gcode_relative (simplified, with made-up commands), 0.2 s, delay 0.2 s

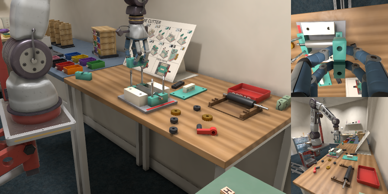R 712 53 980, 0 1 -100, -12 99 1, 17, tips 19 -16 146, 18 17 145, -18 16 146, -18 -17 145. Base. Camera 182 -938 1279, 46 80 -38, 87 -50 0

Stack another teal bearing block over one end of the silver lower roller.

G91 G1 X-0.9 Y0.2 Z-4.6 A-0.1 B0.1 C0.8 S2.2
